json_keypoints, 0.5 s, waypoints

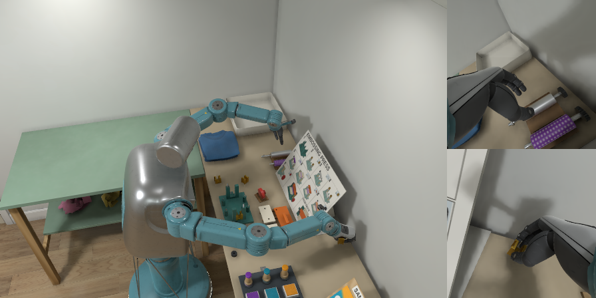R 775 -319 53, 8 24 -97, 95 -32 0, 17, tips 15 29 124, 24 61 125, 6 61 125. L 705 300 122, 23 -16 -96, -4 -99 16, 41, tips 15 -19 124, 24 -75 125, 6 -75 125. Base. Camera 107 -1194 1423, 14 75 -65, 98 -22 -3
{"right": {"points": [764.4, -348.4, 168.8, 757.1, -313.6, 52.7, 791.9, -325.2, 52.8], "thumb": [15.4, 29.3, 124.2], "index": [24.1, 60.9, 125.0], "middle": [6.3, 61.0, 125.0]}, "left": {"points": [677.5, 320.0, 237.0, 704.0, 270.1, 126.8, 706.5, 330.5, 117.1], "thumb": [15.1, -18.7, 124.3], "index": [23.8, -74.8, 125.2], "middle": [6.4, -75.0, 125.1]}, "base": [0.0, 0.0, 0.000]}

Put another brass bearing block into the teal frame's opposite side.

{"right": {"points": [751.1, -338.6, 287.2, 749.6, -306.8, 171.0, 770.5, -312.9, 171.1], "thumb": [16.2, 35.7, 122.8], "index": [23.5, 57.3, 124.0], "middle": [6.1, 58.0, 123.9]}, "left": {"points": [677.2, 320.2, 237.1, 703.8, 270.4, 126.9, 706.3, 330.6, 117.2], "thumb": [15.3, -18.0, 124.2], "index": [23.8, -74.9, 125.2], "middle": [6.3, -75.2, 125.1]}, "base": [-0.1, -0.2, 0.000]}
